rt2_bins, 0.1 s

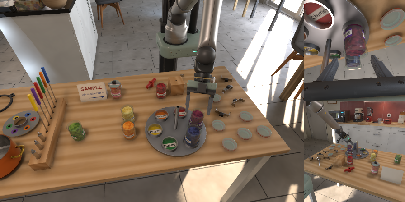R 697 -72 111, 58 -22 -78, 35 94 0, 76. Base. Camera 1168 -326 667, -71 10 -70, 15 99 -2

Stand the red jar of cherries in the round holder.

0 117 123 134 131 136 124 76 128 128 128
